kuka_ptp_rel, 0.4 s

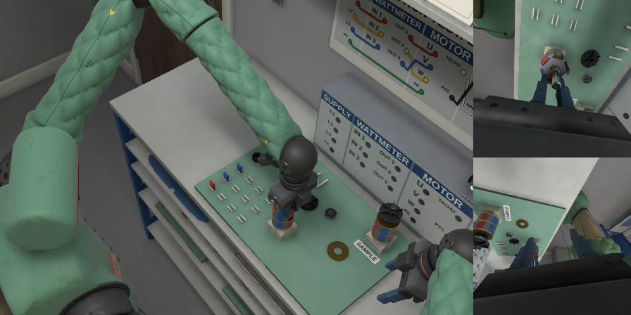R joints -36 112 47 107 136 -94 88, 618 -424 211, -27 37 -89, -81 -59 0, 68. L joints 138 9 -122 112 -49 58 -6, 584 -132 135, 1 1 -100, 99 11 1, 18. Torso joints 512. Camera 94 -678 1246, 33 53 -78, 85 -53 0

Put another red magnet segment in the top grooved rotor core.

L: PTP_REL {A1 0.02, A2 -0.01, A3 0.10, A4 -0.08, A5 0.11, A6 0.17, A7 -0.03}
L: GRIP(28.3)
